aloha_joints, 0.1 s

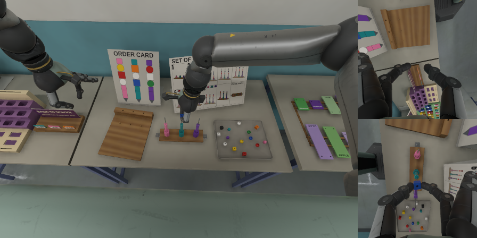R joints 94 19 -104 103 -66 0 166, 480 1 206, 2 18 -98, 99 13 4, 12, tips 0 -16 145, 23 97 134, 0 14 146, -23 97 134. L joints 132 65 -127 117 -84 15 120, 446 378 333, 0 -1 -100, -95 30 0, 27, tips 0 23 144, 23 -100 131, 0 -22 146, -23 -102 129. Torso joints 851. Base. Head 2 59. Camera 123 5 762, 52 2 -86, 4 -100 0
[2.299, 1.142, -2.219, 2.040, -1.461, 0.265, 2.086, 0.21, 0.000, 0.023, 0.144, 0.023, -0.100, 0.131, 0.000, -0.022, 0.146, -0.023, -0.102, 0.129, 1.634, 0.340, -1.822, 1.806, -1.154, 0.004, 2.897, 0.10, 0.000, -0.016, 0.145, 0.023, 0.097, 0.134, 0.000, 0.014, 0.146, -0.023, 0.097, 0.134, 0.851, 0.000, 0.000, 0.000, 0.035, 1.023]

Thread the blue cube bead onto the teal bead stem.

[2.298, 1.141, -2.219, 2.040, -1.461, 0.265, 2.087, 0.22, 0.000, 0.023, 0.144, 0.023, -0.103, 0.129, 0.000, -0.022, 0.146, -0.023, -0.102, 0.129, 1.622, 0.343, -1.829, 1.801, -1.146, -0.007, 2.886, 0.00, 0.000, -0.012, 0.144, 0.023, 0.098, 0.134, 0.000, 0.010, 0.145, -0.023, 0.098, 0.134, 0.851, 0.000, 0.000, 0.000, 0.034, 1.023]
